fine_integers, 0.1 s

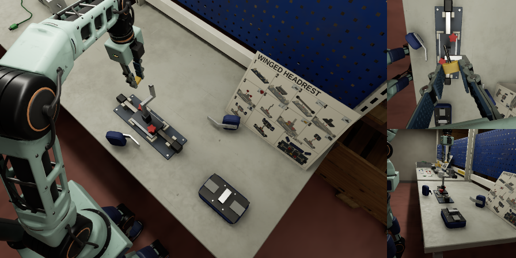R 461 241 1162, 0 0 -100, 96 29 0, 31. Base. Camera 210 -247 1830, 33 30 -90, 68 -73 0
46082,24070,116201,-18669,-25239,-30,3071,0,0,0

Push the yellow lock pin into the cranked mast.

43690,23700,114823,-22247,-22162,35,0,11,18,1
